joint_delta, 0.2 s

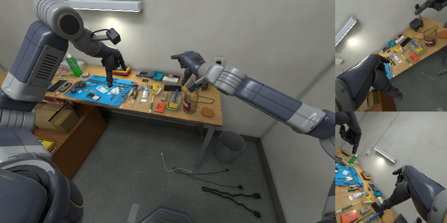R joints 26 89 -82 89 40 -24 49, 609 86 351, 50 50 -71, 50 50 71, 72, tips 15 -12 123, 15 106 124, 6 44 74, -10 40 67, -21 39 60. L joints 58 89 -48 95 71 -100 27, 507 307 355, 0 0 -100, -100 0 0, 72, tips 15 12 123, 15 -106 124, 6 -44 74, -10 -40 66, -21 -39 60. Torso joints 524. Camera 112 19 626, 67 15 -73, 22 -98 0

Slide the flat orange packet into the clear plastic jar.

R501502503501506498496499t500500500i500500500m500500500r500500500l499500500 L500502503500502497500499t500500500i500500500m500500500r500500500l500500500 T474
